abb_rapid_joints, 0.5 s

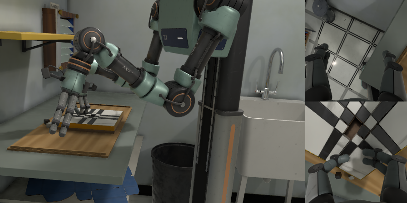R joints 6 5 105 5 -110 -109, 439 -262 58, 0 0 -100, -34 94 0, 28, tips 0 -23 129, 12 22 131, -12 22 131. L joints 16 -7 110 -17 -104 83, 546 243 175, 36 16 -92, 3 -99 -16, 126, tips 0 75 145, 12 -74 147, -12 -74 147. Torso joints 797. Base. Camera 562 973 410, -35 -91 -22, -94 34 6
T_ROB_R: MoveAbsJ [5.8,5.1,104.6,5.4,-110.4,-108.7], vmax, fine, tool0;
T_ROB_R: g_MoveTo 27.8;
T_ROB_R: Set_thumb [0.0,-23.2,129.4];
T_ROB_R: Set_index [11.5,21.7,131.0];
T_ROB_R: Set_middle [-11.5,21.7,130.9];
T_ROB_L: MoveAbsJ [16.2,-7.4,110.1,-16.9,-104.2,83.3], vmax, fine, tool0;
T_ROB_L: g_MoveTo 126.1;
T_ROB_L: Set_thumb [0.0,75.1,145.4];
T_ROB_L: Set_index [11.5,-74.1,146.5];
T_ROB_L: Set_middle [-11.5,-74.1,146.5];
Set_torso [797.2];
Set_base [0.0,0.0,0.0];

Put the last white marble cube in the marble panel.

T_ROB_R: MoveAbsJ [16.7,2.3,90.7,2.2,-107.0,-88.2], vmax, fine, tool0;
T_ROB_R: g_MoveTo 28.0;
T_ROB_R: Set_thumb [0.0,-23.4,129.4];
T_ROB_R: Set_index [11.5,21.8,131.0];
T_ROB_R: Set_middle [-11.5,21.8,130.9];
T_ROB_L: MoveAbsJ [16.2,-7.4,110.2,-16.9,-104.3,83.3], vmax, fine, tool0;
